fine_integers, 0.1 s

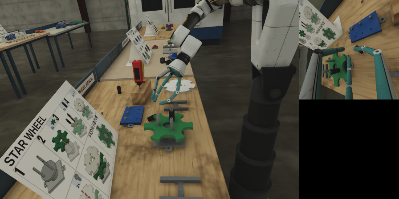R 403 -109 99, 53 53 -66, -47 -47 -75, 35, tips 0 -24 199, 21 12 199, -21 12 199. Base. Camera 266 684 515, 19 -87 -45, -98 -16 -9
40335,-10922,9935,-21513,8891,-3938,3519,0,-2388,19913,2065,1196,19943,-2098,1214,19924,0,0,0

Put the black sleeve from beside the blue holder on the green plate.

41358,-11650,6772,-21064,8348,-4087,3503,0,-2390,19910,2048,1225,19950,-2167,1244,19926,-8,23,-1
